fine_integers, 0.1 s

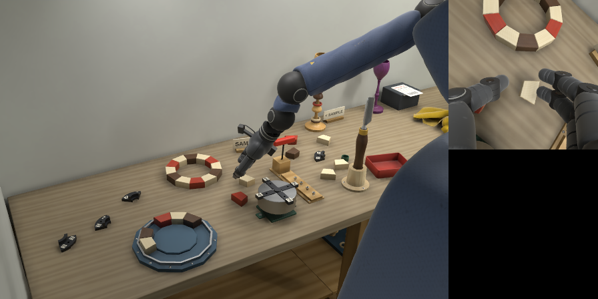R 825 -89 898, 51 16 -85, 53 -83 16, 44, tips 0 -34 177, 15 33 178, -15 33 178. Base. Camera -275 655 1717, 74 -46 -49, -53 -85 0
82468,-8943,89809,28736,9081,8733,4369,0,-3359,17655,1517,3251,17813,-1517,3268,17804,0,0,0

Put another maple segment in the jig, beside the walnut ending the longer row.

83258,-10656,88796,28446,9166,9568,4375,0,-3309,17647,1517,3217,17806,-1517,3231,17798,2,-1,-5
